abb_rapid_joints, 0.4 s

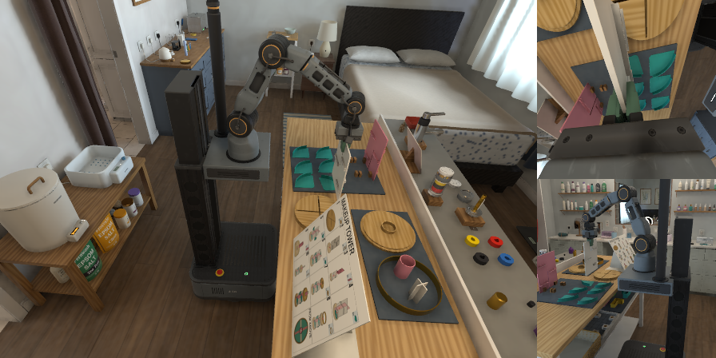R joints 14 17 105 0 58 77, 479 -106 279, 0 0 -100, -100 2 0, 5. Torso joints 579. Base. Camera 179 -1075 900, 0 77 -64, 100 3 3
MoveAbsJ [14.1,16.9,104.5,0.1,58.4,77.0], vmax, fine, tool0;
g_MoveTo 4.9;
Set_torso [579.1];
Set_base [0.0,0.0,0.0];

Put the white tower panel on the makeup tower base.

MoveAbsJ [27.1,13.4,109.4,-0.2,57.1,65.0], vmax, fine, tool0;
g_MoveTo 0.0;
Set_base [-0.1,0.0,0.0];
